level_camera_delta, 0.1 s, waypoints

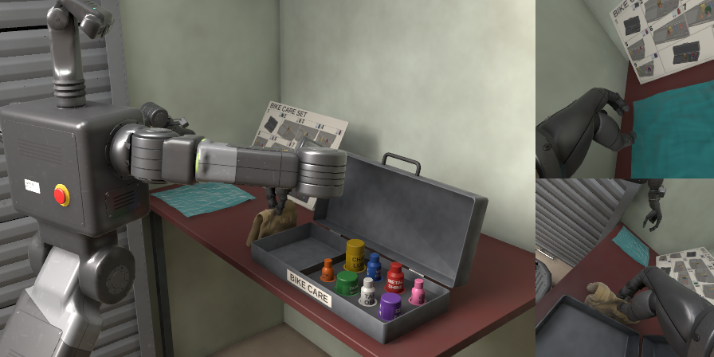R 9 622 1473, -6 100 7, -58 -9 81, 0, tips 13 35 125, 24 49 125, 6 51 126, -10 43 56, -22 42 51. L -279 613 1914, 12 99 10, -52 15 -84, 40, tips 15 -19 124, 23 -74 125, 6 -75 125, -10 -40 66, -21 -39 59. Base. Camera 736, -1 34 94, 100 2 0

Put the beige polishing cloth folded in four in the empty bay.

R518512473497500499500t506538481i495483492m499482489r500500500l501499501 L500500500500501500499t500500500i501500500m500499500r500500499l501500500 B500500500
